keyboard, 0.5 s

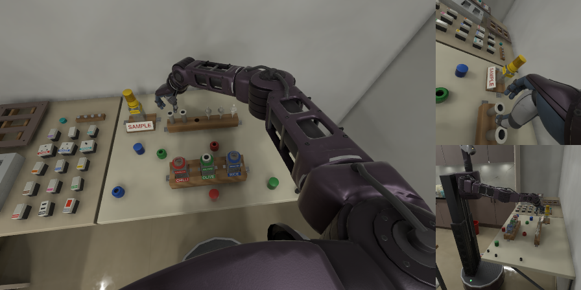R -182 515 489, 0 100 -1, -90 0 44, 41, tips 12 13 104, 20 66 105, 5 67 105, -8 34 56, -18 33 50. Base. Head -19 58. Camera 660, 0 84 54, 100 0 0

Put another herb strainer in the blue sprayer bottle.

> a4 f22 w6 e3
